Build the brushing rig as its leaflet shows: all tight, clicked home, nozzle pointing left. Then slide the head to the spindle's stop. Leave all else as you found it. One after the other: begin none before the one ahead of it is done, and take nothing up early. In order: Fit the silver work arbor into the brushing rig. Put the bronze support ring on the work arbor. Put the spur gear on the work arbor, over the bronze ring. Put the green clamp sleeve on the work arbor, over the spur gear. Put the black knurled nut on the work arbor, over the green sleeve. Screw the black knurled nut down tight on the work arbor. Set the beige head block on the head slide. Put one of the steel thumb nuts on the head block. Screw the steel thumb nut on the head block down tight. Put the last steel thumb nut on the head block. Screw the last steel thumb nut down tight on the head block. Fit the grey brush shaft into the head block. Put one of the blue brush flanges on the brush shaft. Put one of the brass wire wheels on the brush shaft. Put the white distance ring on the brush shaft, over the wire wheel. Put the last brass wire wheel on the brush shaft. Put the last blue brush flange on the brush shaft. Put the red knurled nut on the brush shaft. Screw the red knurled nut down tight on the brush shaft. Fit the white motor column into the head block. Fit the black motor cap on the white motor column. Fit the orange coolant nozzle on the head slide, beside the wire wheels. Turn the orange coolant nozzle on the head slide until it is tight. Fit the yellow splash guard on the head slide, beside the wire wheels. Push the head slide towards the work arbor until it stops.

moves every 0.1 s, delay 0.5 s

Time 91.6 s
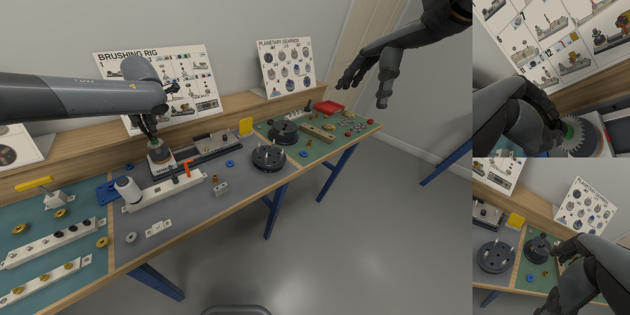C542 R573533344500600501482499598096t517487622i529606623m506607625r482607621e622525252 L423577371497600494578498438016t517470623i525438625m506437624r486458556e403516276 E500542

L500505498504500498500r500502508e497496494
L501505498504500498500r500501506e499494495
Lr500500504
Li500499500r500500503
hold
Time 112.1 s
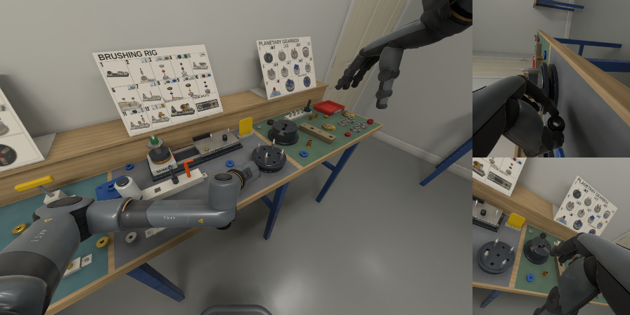C542 R573533344500600501482499598096t517487622i529606623m506607625r482607621e622525252 L507613351478568570410514459011t517472623i525434625m506455563r486458557e407585291 E500542

Lt502490498i499511497
Lt501496499i500504499
Lt500501500i500499500
Lt500501500i500499500
Lt500502500i500498500
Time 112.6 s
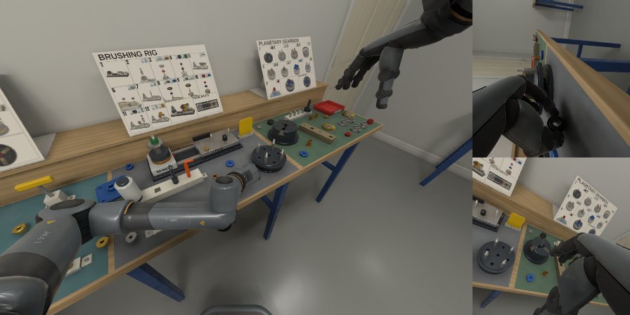C542 R573533344500600501482499598096t517487622i529606623m506607625r482607621e622525252 L507616351478568570410514459011t517472623i525434625m506455563r486458557e408586291 E500542

L500498501t500502500i500498500
L500487501t500506500i500494500m500500502r500501501
L499476500499500500500t500503500i500498500m500501505r500501505
L498474500492500498500t500505500i500496500m500500506r500502506
L496479501483500495500m500500506r500501506
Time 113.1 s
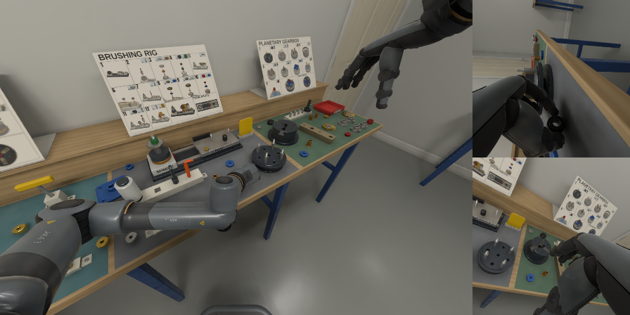C542 R573533344500600501482499598096t517487622i529606623m506607625r482607621e622525252 L507616351478568570410514459014t516474623i525433625m506455563r486458557e408586291 E500542

L496486502476501493500m500500506r500501505e492476506
L496492503472501492500m500501505
L496493504471501492500r500500502
L496495503470500491500m500500502
L497495503470500491500
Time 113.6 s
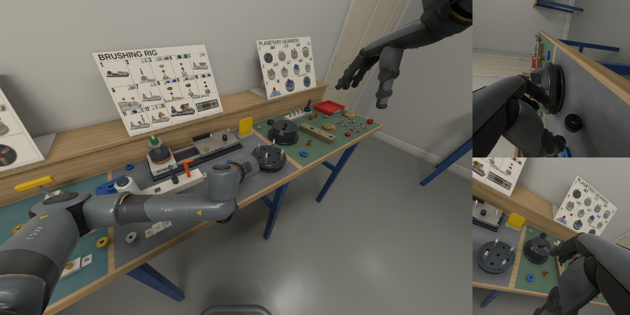C542 R573533344500600501482499598096t517487622i529606623m506607625r482607621e622525252 L507607352480574564410512458021t516480623i526428625m506456568r487459562e407582293 E500542

L496496503470501491500
L496496503470501491500
L496497503470500492500
L496497504470500492500
L496498503470501491500
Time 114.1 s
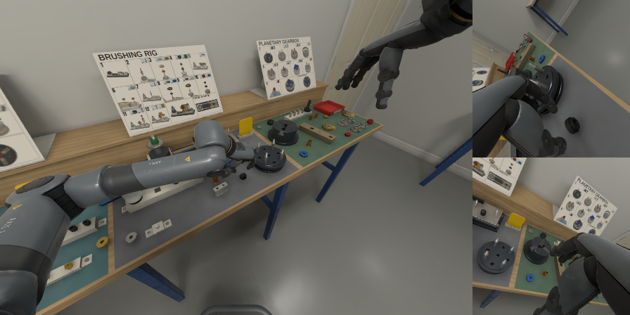C542 R573533344500600501482499598096t517487622i529606623m506607625r482607621e622525252 L505604352492597524411504455023t516481623i526426625m506456574r487460566e405572296 E500542

L496499503472501491500
L496499503474500492500
L496500502479500494500
L498500501485500496500
L499500500
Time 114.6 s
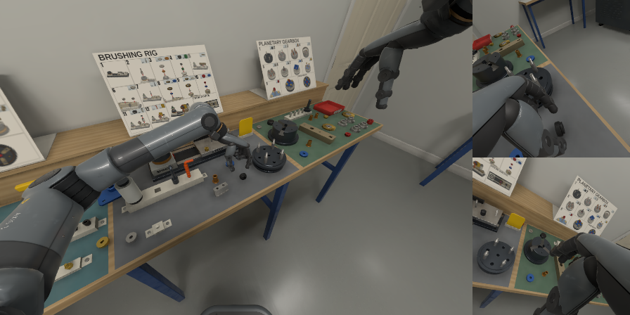C542 R573533344500600501482499598096t517487622i529606623m506607625r482607621e622525252 L503602352509593465410492457024t516481623i526426625m506456575r487460566e410570300 E500542

L500499500498500500500
hold
L500500500
hold
hold
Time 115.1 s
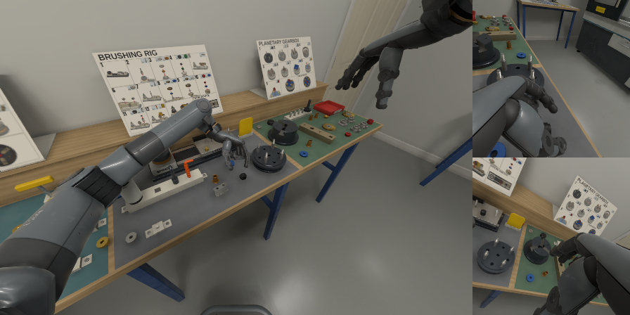C542 R573533344500600501482499598096t517487622i529606623m506607625r482607621e622525252 L502601352518572433409487461024t516481623i526426625m506456575r487460566e419573303 E500542

Le497493501
L500500499e494482503
Le494477504
Le495474504
Le497473504
Le498474503
Le501479503
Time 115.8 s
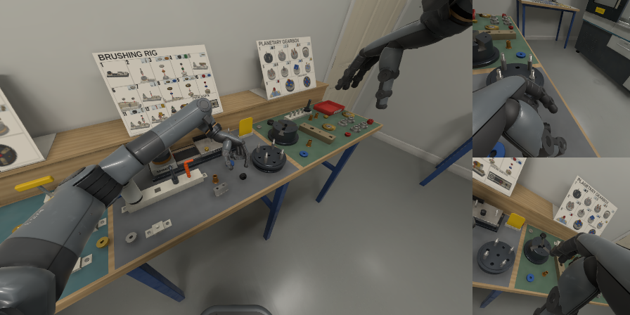C542 R573533344500600501482499598096t517487622i529606623m506607625r482607621e622525252 L502601352518571432409487461024t516481623i526426625m506456575r487460566e419571304 E500542

hold
hold
hold
hold
L504508503500497500500
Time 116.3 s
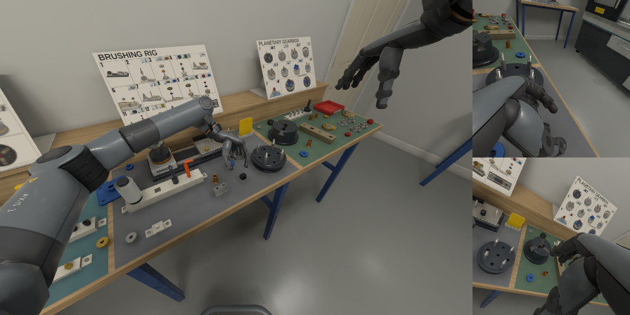C542 R573533344500600501482499598096t517487622i529606623m506607625r482607621e622525252 L502601352518571432409486461024t516481623i526426625m506456575r487460566e417558306 E500542

L508517507500494500500
L509520507500493500500
L507518505500494500500
L504514503
L502512501
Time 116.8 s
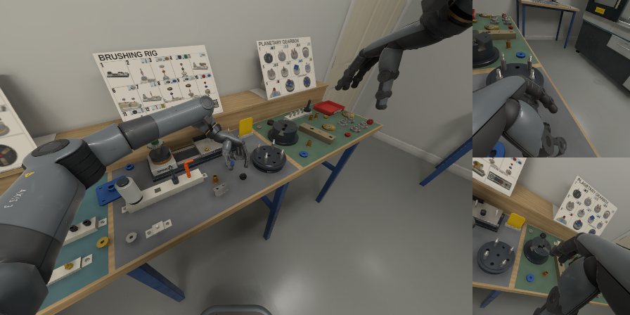C542 R573533344500600501482499598096t517487622i529606623m506607625r482607621e622525252 L502601352518571432409486461024t516481623i526426625m506456575r487460566e417556306 E500542

L501511501
L500511501e502503500
L500510500e501501500
L500509500t501498500i500503500
L500506500t500492500i499508500
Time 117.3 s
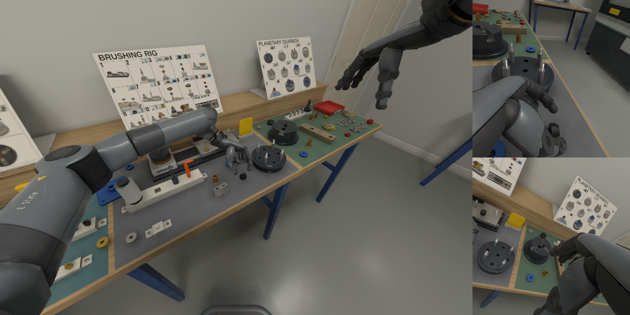C542 R573533344500600501482499598096t517487622i529606623m506607625r482607621e622525252 L505610355525571434413486453024t516481623i526426625m506456575r487460566e419560306 E500542

Lt500489500i499512500
Lt500499500i500502500
Lt501495499i500506498m500500499r500500499
L500500500500499500500t501489497i499511496m500500497r500500497
Lt502484496i499515495
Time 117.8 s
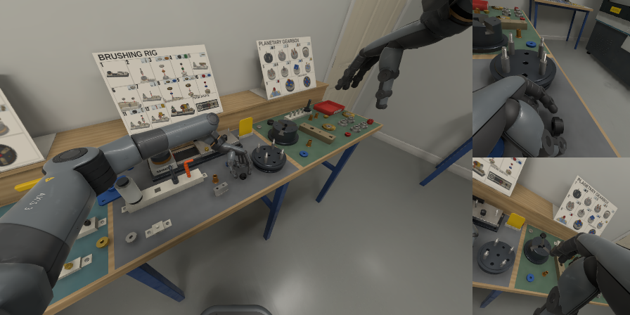C542 R573533344500600501482499598096t517487622i529606623m506607625r482607621e622525252 L506616355525571434413486453023t517481623i526427625m506456575r487460566e420562306 E500542

Lm500500497r500500497
Lm500500497r500500497
Lm500500497
L500499500m500500497r500500497
L500495499m500500497
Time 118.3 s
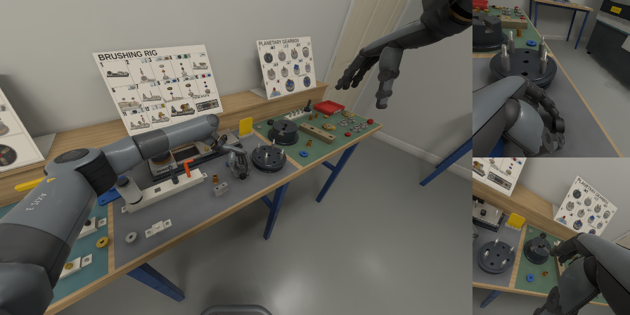C542 R573533344500600501482499598096t517487622i529606623m506607625r482607621e622525252 L506616355525571434413486452012t517474623i525435624m506456574r487460565e420562306 E500542

L500489499m500500497r500499497
L500483500
L500479500m500500497r500499498
L500477500
L500478500
L500486499m500499499r500499499
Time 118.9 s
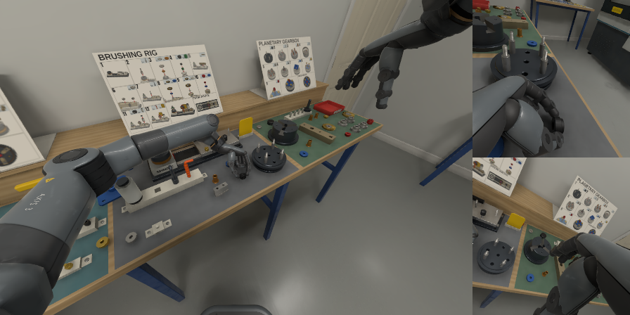C542 R573533344500600501482499598096t517487622i529606623m506607625r482607621e622525252 L506616355525571434413486452011t516473623i525436624m506456568r487460560e420562306 E500542

hold
L499500500
hold
hold
hold
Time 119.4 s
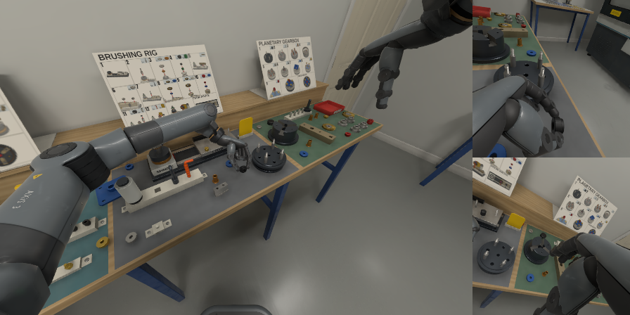C542 R573533344500600501482499598096t517487622i529606623m506607625r482607621e622525252 L506605355525571434413487452011t516473623i525436624m506456564r487459557e418557306 E500542

L501499498507500502500e495491499
L501499497515500504500
L501499495522500506500
L502500494527500507500
L502501493530500508500
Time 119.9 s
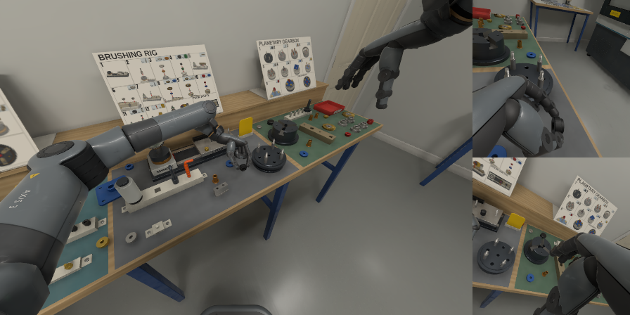C542 R573533344500600501482499598096t517487622i529606623m506607625r482607621e622525252 L506604355525571434413486452011t516473623i525436624m506455563r486458556e418557306 E500542

L502501493530500508500e483473488
L502502494529500508500
L502502494529500508500
L502503493528501507500
L502503494528501507500
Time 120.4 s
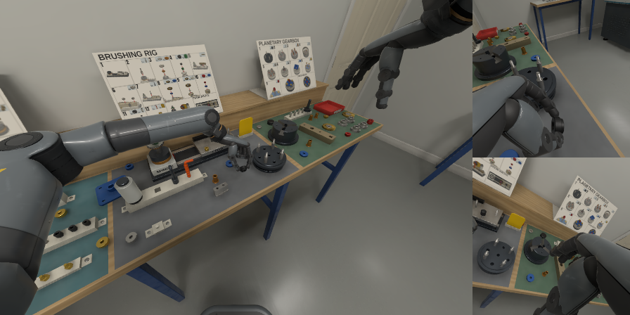C542 R573533344500600501482499598096t517487622i529606623m506607625r482607621e622525252 L506605354517592464414496449011t516473623i525436624m506455563r486458556e411550303 E500542

L501505495529500508500
L502505495530500508500
L502505496531500508500
L501505497531500508500
L501510496524500506500
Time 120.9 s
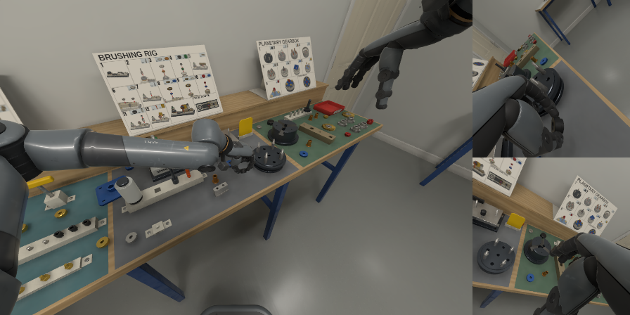C542 R573533344500600501482499598096t517487622i529606623m506607625r482607621e622525252 L506606352502599515413510451011t516473623i525436624m506455563r486458556e404541298 E500542

L501518497513500503500t504486497
L501517499
L500509500
hold
hold
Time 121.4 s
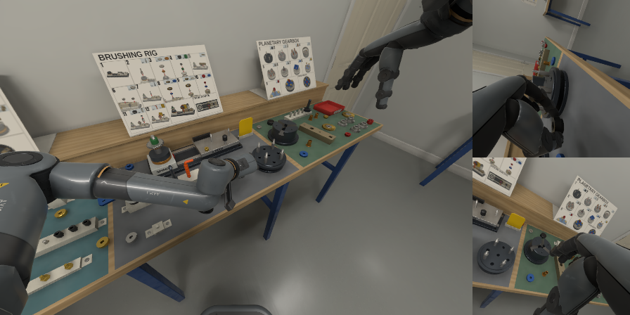C542 R573533344500600501482499598096t517487622i529606623m506607625r482607621e622525252 L507608351490576564411521461011t516472623i525436624m506455563r486458556e402557297 E500542

hold
hold
hold
L500500501
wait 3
L500503500
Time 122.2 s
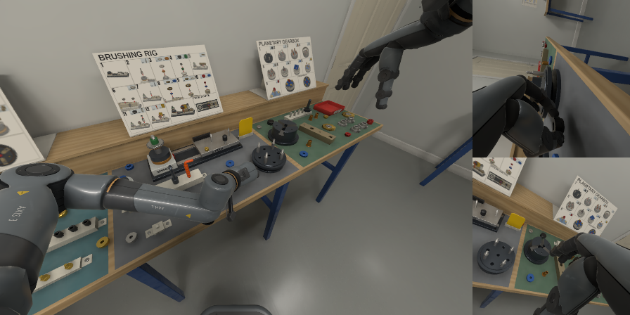C542 R573533344500600501482499598096t517487622i529606623m506607625r482607621e622525252 L507613350489572569410523462010t517472623i525436624m506455563r486458556e404564297 E500542

L500506499
L500507499
L500506499501500500500
L500504499
hold
hold
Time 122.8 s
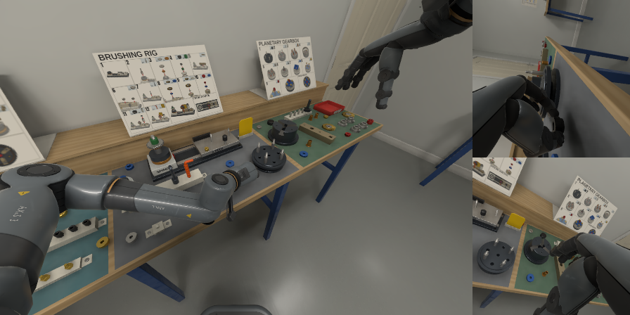C542 R573533344500600501482499598096t517487622i529606623m506607625r482607621e622525252 L507614351489572569410522462010t517472623i525436624m506455563r486458556e404564297 E500542

hold
hold
L501500499
Le502497502
hold
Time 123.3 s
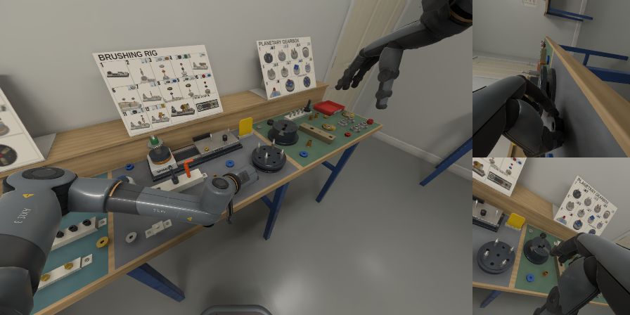C542 R573533344500600501482499598096t517487622i529606623m506607625r482607621e622525252 L507616350489571569410523462010t517472623i525436624m506455563r486458556e404566297 E500542

hold
hold
Lt502490497i499510497
L500500500500500501500t501497499i500503499
Lt500501500i500499500
Lt500501500i500499500
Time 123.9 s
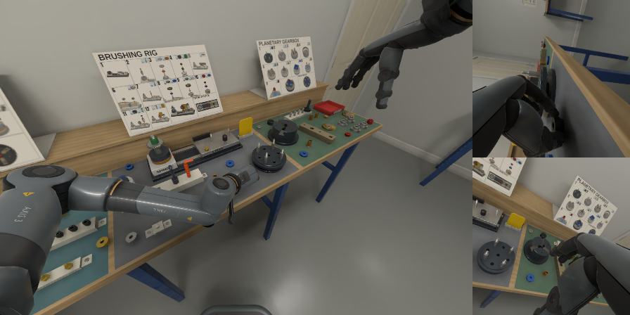C542 R573533344500600501482499598096t517487622i529606623m506607625r482607621e622525252 L508616350489571569410523462010t517472623i525436624m506455563r486458556e404565297 E500542

Lt500502500i500498500
L500498499t500502500i500498500
L500489499t500506500i500494500m500500502r500501502
L500479500499499499500t500503500i500497500m500501505r500501505
L498474500494498498500t500504500i500496500m500500506r500502506
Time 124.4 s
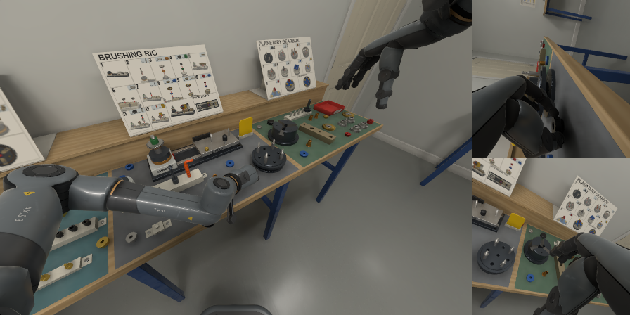C542 R573533344500600501482499598096t517487622i529606623m506607625r482607621e622525252 L508616350488571569410522462013t516474623i525434624m506455563r486458556e404565298 E500542

L496476500488496496500m500500506r500501506
L496482500481494494500m500500506r500501505e496473500
L495489501476493493500m500501505r500500504
L495492501475493493500
L494493501475492493500
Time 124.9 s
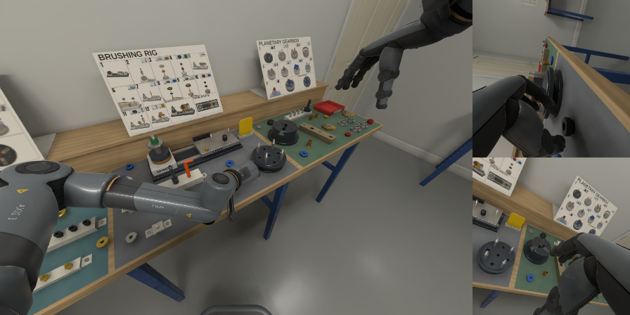C542 R573533344500600501482499598096t517487622i529606623m506607625r482607621e622525252 L508612350488571569410522461019t516478623i526429624m506455565r487459558e404563298 E500542

L494493500475492493500
L494493500477493494500
L496495500482495495500
L497496500487496496500
L498498500493498498500
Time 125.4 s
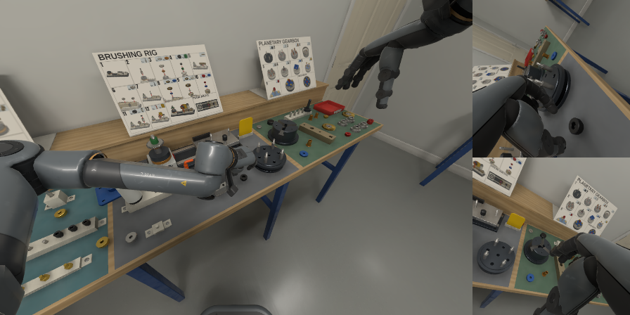C542 R573533344500600501482499598096t517487622i529606623m506607625r482607621e622525252 L505604349492594534418514444022t516480623i526427625m506456574r487460566e402550297 E500542

L499499501497499499500
L500500500
hold
hold
hold
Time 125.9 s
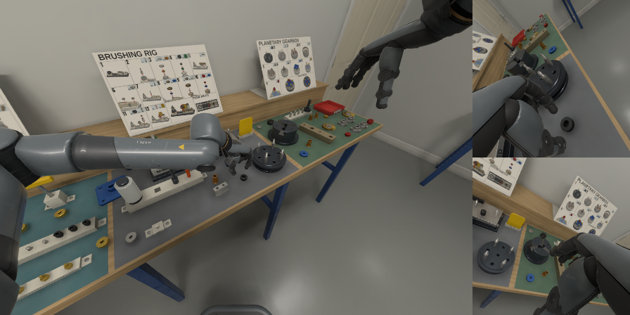C542 R573533344500600501482499598096t517487622i529606623m506607625r482607621e622525252 L503601348499600501426500433022t516480623i526427625m506456574r487460566e401544297 E500542

Lt501501501i500498501m500500501
Lt500508502i501490502m500499512
Lt500519502i502482502m500489532
Lt500527499i503473499m500461546
Lt501524497i502477497m500440536
Lm500455517
Lm500473501
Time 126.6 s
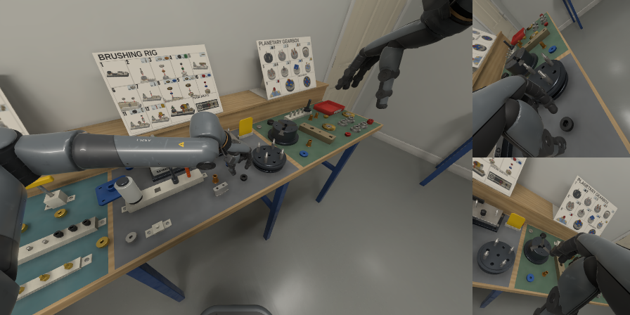C542 R573532344500600501482499598096t517487622i529606623m506607625r482607621e622525252 L503601348500600500426500433023t517481624i526426625m506457575r487460566e402544297 E500542

Li500498499m500489499
hold
hold
hold
hold
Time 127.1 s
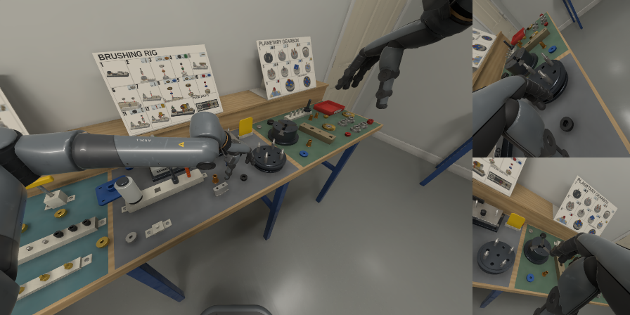C542 R573532344500600501482499598096t517487622i529606623m506607625r482607621e622525252 L503601348500600500426500433096t517511622i529395624m506401625r487460566e402544297 E500542

hold
L500501501t500492502i500501500m500502500
L501502501t500487502i499506500m500508500
L502503501t500484501i499510500m500512500
L502503501t500488500i499508499m500512500
L501502501t500490500i499508499m500512500
L502503502t499489500i499510500m500512500
L506511505i499511500m500512500
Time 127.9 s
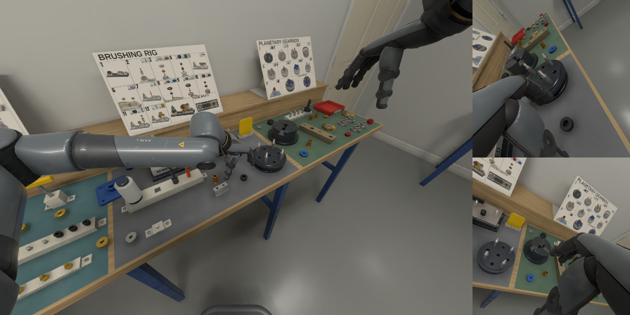C542 R573532344500600501482499598096t517487622i529606623m506607625r482607621e622525252 L503601349500600500426500433096t517511622i529399625m506393625r487460566e402544297 E500542

L510519508i499512500m500512500e512508509
L509524507t500497500i500504500m500507500
L506524505i500505500m500505500
L502519502t500498500m500504500
L500513500t500497500
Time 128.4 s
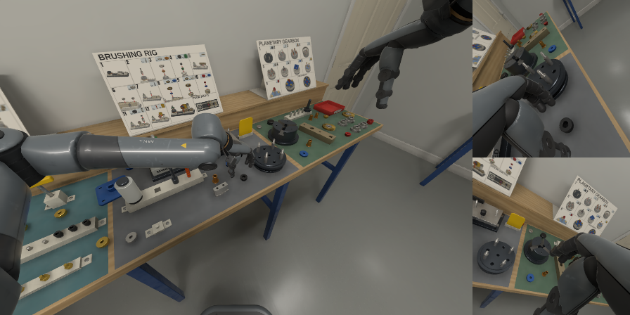C542 R573532344500600501482499598096t517487622i529606623m506607625r482607621e622525252 L504603349500600500426500433062t517491624i527413625m506412625r487460566e403545298 E500542

L500510500t500499500m500501500
L500510500t500495499i500503499m500503499
L500506500t500498500i500501500m500500499
Lt500496500i500502500m500502500
Lt500498500i500499500m500499500
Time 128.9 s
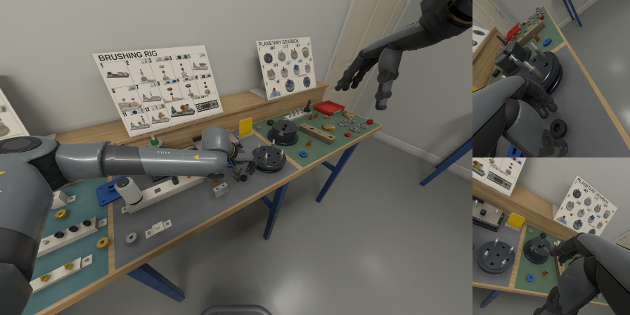C542 R573533344500600501482499598096t517487622i529606623m506607625r482607621e622525252 L508615352500600500426499433044t517484624i526424625m506424625r487460566e407551301 E500542

Lt501497500i500499500
Lm500499500
L500501500
L500500500t500495499i500502500m500502500
L500499500t500491500i499508500m500508500
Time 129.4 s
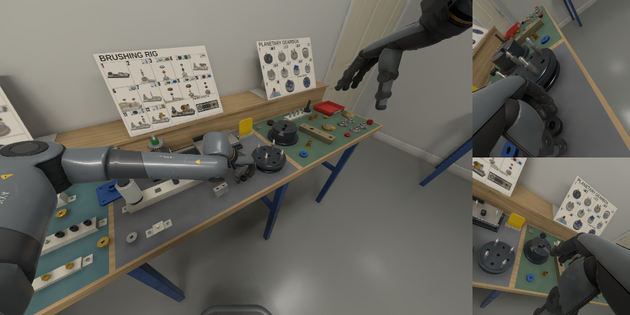C542 R573533344500600501482499598096t517487622i529606623m506607625r482607621e622525252 L508618352500600500426500433039t516482624i526427624m506427624r487460566e407553301 E500542

Lt500491500i499509500m500508500
Lt501491498i500504499m500503499r500500499
Lt502481494i499508497m500508497r500500497
Lt502475492i499512497m500511496
Lt502479493i499513496r500500497
Lt502483495i499511497m500509497r500500497
L500499500t502487497i499509498m500507498
L500495500i499508498r500500497
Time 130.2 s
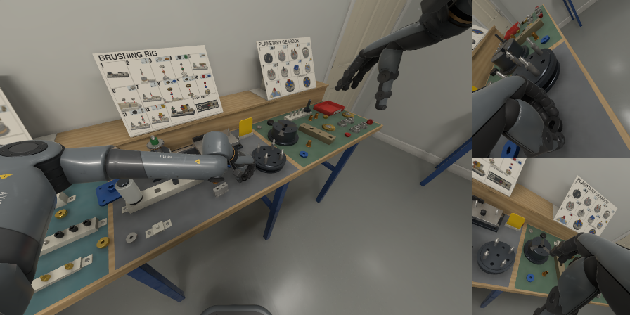C542 R573533344500600501482499598096t517487622i529606623m506607625r482607621e622525252 L508617352500600500426500433023t517473623i525433625m506433624r487460566e407553301 E500542

L500489500
L500483500t501486496r500499497
L500479500
L500477499
L500478499r500499498e500485499
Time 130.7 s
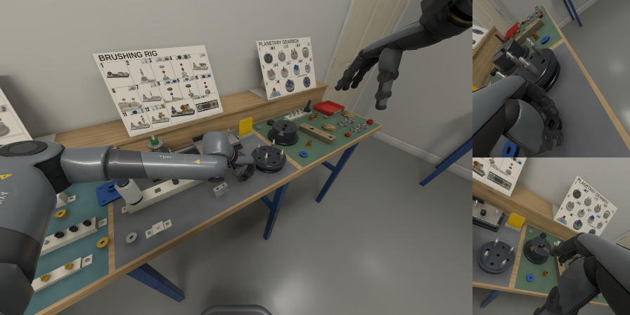C542 R573533344500600501482499598096t517487622i529606623m506607625r482607621e622525252 L508617352500600500426500433020t517471623i525434624m506434624r487460561e407553301 E500542

L500486500
L500495500
L500499500
hold
L499498500
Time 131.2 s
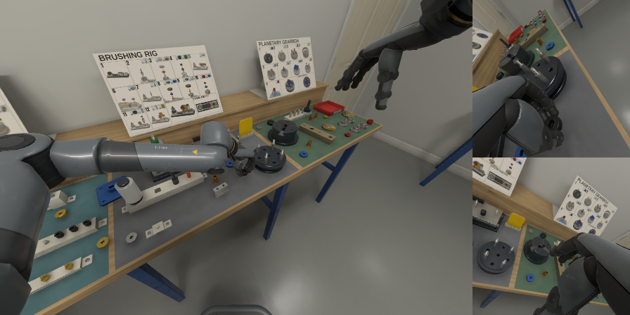C542 R573533344500600501482499598096t517487622i529606623m506607625r482607621e622525252 L508609352500600500426500433020t517471623i525434624m506434624r487459558e406549300 E500542

L494489501
L487480502
L474477505501497500500t502485495m500507497r500499500
L462477507501495500500t502486496
L455479509500494500500
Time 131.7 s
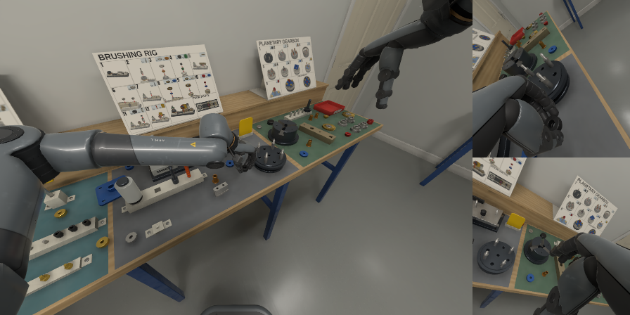C542 R573533344500600501482499598096t517487622i529606623m506607625r482607621e622525252 L508604352500600500426500433020t517471623i525434624m506434624r486458556e406545300 E500542

L454481509500494501500t502485495e478486476
L454482509500495501500t502482494i499510497m500508497e480486475
L455482509500495500500t502480493i499511496m500509496e481490475
L454482509500494500500t502482494i499510497m500508497e483491475
L453482509500494501500t501484495i499509497m500507497
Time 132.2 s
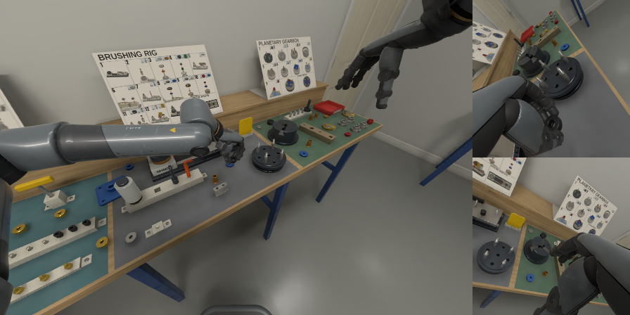C542 R573533344500600501482499598096t517487622i529606623m506607625r482607621e622525252 L495594355500600501429501429020t517471623i525434624m506435624r486457556e399540294 E500542

L453482509500495501500t501486496i499508498m500506498
L454482510500495500500
L455482510500495500500
L454483509500494500500
L454482509500494501500
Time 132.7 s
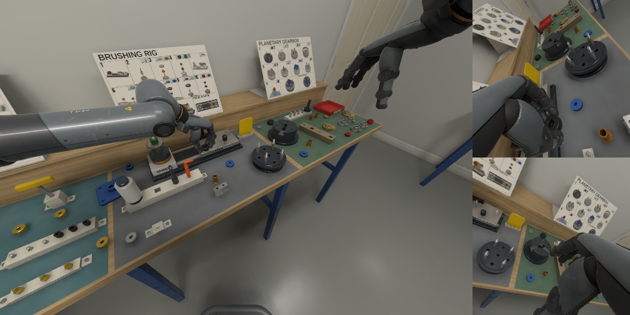C542 R573533344500600501482499598096t517487622i529606623m506607625r482607621e622525252 L470584360500600502437501422020t517471623i525434624m506435624r486457556e388534280 E500542

L454482509500495501500
L455484510501494500500
L456489509501493500500e497495489
L467499507
L479506504
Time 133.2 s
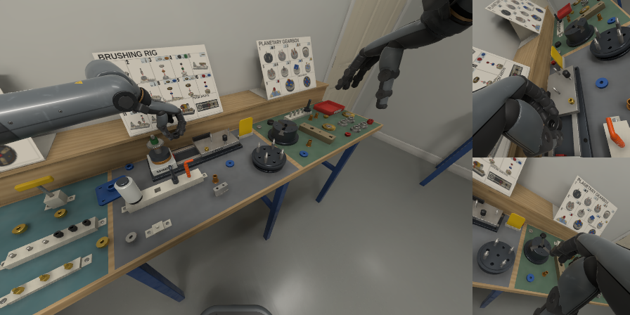C542 R573533344500600501482499598096t517487622i529606623m506607625r482607621e622525252 L445575365499600502445501416020t517471623i525434624m506434624r486457556e382532269 E500542

L490508502t502485496m500507497
Lt502486496
hold
hold
hold
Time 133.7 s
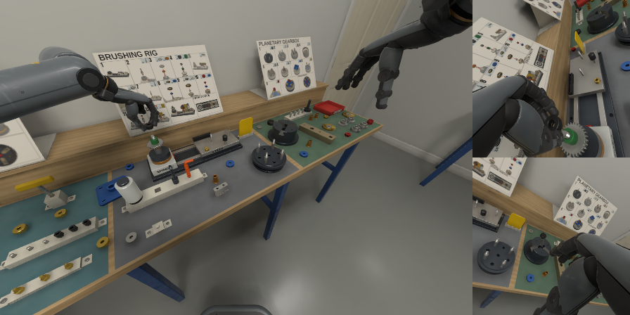C542 R573533344500600501482499598096t517487622i529606623m506607625r482607621e622525252 L424570369499600503453502412020t517471623i525434624m506434624r486457556e381530263 E500542

hold
L502506501499500500500
L504512501499500499500
L503513501499500499500
L501510500
L500507500
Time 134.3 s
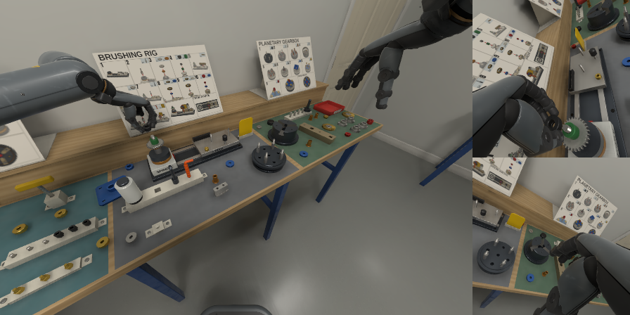C542 R573533344500600501482499598096t517487622i529606623m506607625r482607621e622525252 L422572370499600503453502412020t517471623i525434624m506435623r486457556e380530263 E500542

L500506500
L500507500
L500507500
hold
hold
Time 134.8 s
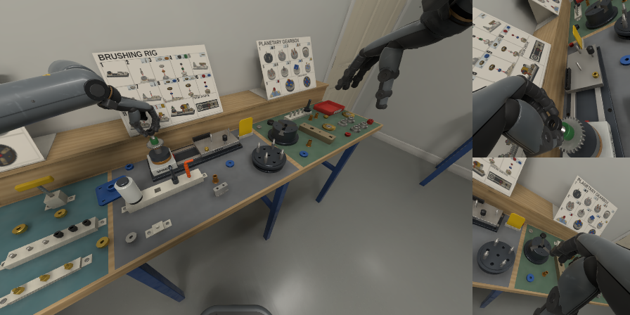C542 R573533344500600501482499598096t517487622i529606623m506607625r482607621e622525252 L423576370500600501453501412020t517471623i525434624m506435623r486457556e380532264 E500542

L500500499
hold
L500500500500502500500t501487496i499507498m500506498
L500500500500517500500t500488497m500505498
L499500500499533500500t500489497i500506498
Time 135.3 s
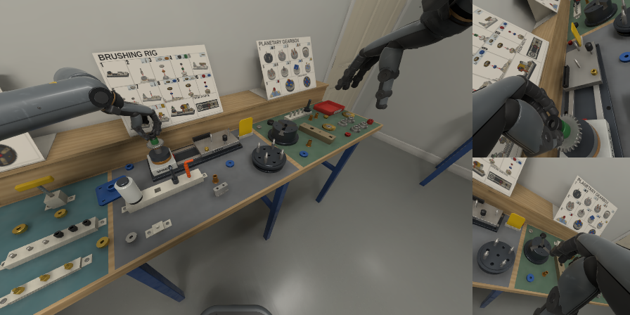C542 R573533344500600501482499598096t517487622i529606623m506607625r482607621e622525252 L423580370500600501453501412020t517471623i525434624m506435623r486457556e380532264 E500542

L499500500499541500500
L500500501500543500500t501487497i499507498m500506498
L500500501500543500500t501486496i499508498m500507498e517509534
L500500500500542500500t501485496
L500500501500542500500
L500500501499540500500t501486496m500507497
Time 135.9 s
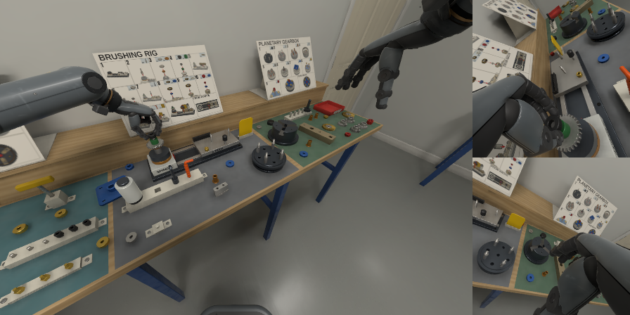C542 R573533344500600501482499598096t517487622i529606623m506607625r482607621e622525252 L423580370500600501428501431020t517471623i525434624m506434623r486457556e381533267 E500542

L500500500499525501500
L501500500500509501500
hold
Lt501489497i500506499m500505498
Lt500494498i500504499m500503499
